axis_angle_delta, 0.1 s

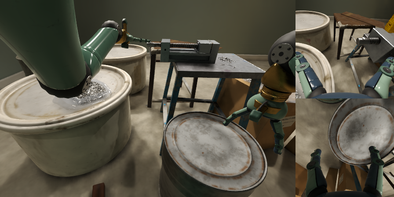R 402 80 471, -1 0 -100, 0 100 0, 83, tips 0 -50 96, 0 49 97. L 465 590 585, 83 46 -32, 51 -86 6, 83, tips 0 73 79, 0 -72 81. Head 50 33. Camera 106 70 693, 54 64 -54, 77 -64 0

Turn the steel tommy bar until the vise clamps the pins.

right position: 0.0 0.0 -1.3; rotation: -0.62 -0.78 0.08 0.2
left position: 0.0 0.0 -1.3; rotation: 0.99 -0.12 0.00 0.1; thumb: 0.0 0.0 0.0; index: 0.0 -0.1 -0.1
